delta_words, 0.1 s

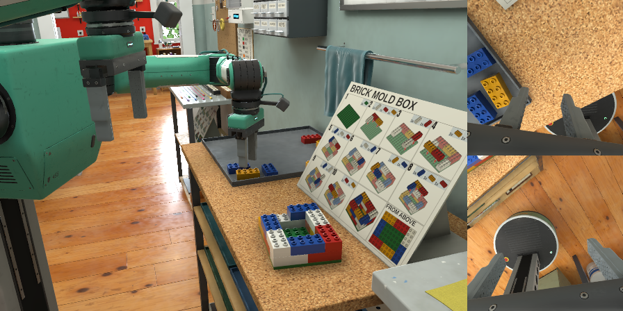R -167 145 585, 0 100 0, -18 0 -98, 110. L 19 356 977, -1 100 1, -46 0 -89, 44. Base. Camera 451, -2 33 94, 100 5 0

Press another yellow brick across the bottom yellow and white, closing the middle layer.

R right 0 tipaway 0 L left 6 down 10 away 39 ccw 9 B500500500
